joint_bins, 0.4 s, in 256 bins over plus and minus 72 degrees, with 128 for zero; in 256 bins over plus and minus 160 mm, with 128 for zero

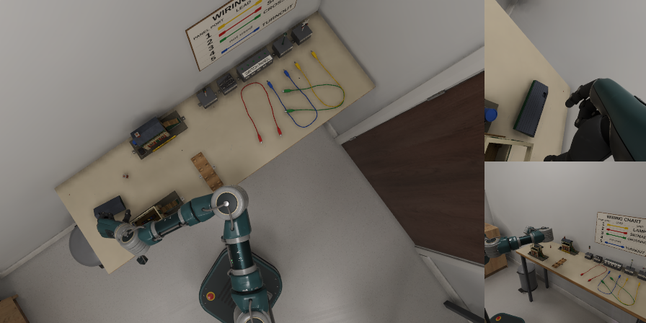R joints 96 50 -105 109 44 -51 20, 619 -144 116, 43 -37 -82, 66 75 2, 51, tips 15 2 124, 15 92 126, 6 43 74, -10 40 66, -22 39 60. Torso joints 628. Base. Camera 276 -451 1277, 6 -9 -99, -84 -54 0

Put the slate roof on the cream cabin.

127 111 129 117 125 100 156 135 128 128 128 128 128 128 128 128 128 128 128 128 128 128 128 127 128 128 128
